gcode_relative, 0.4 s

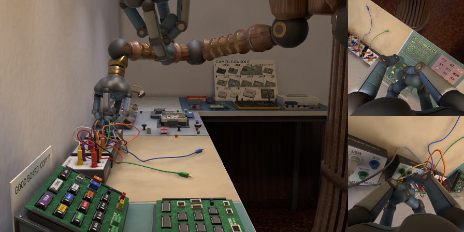R 720 -177 101, 13 41 -90, 28 86 43, 0, tips 0 20 149, 10 1 173, 0 -25 106, -10 2 174. L 545 364 363, -23 -30 -93, -95 26 15, 0, tips 0 -20 150, 20 0 179, 0 24 107, -20 0 179. Base. Camera 582 1174 383, -6 -98 -18, -100 6 0

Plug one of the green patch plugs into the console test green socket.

T1 G91 G1 X-1.4 Y0.1 Z1.6
T1 M100 (thumb) 0.0 -0.5 2.1
T1 M100 (index) -0.2 1.4 0.0
T1 M100 (ring) 0.5 1.6 -0.6
T2 G91 G1 X-1.1 Y0.1 Z0.5
T2 M100 (thumb) 0.0 0.5 -1.9
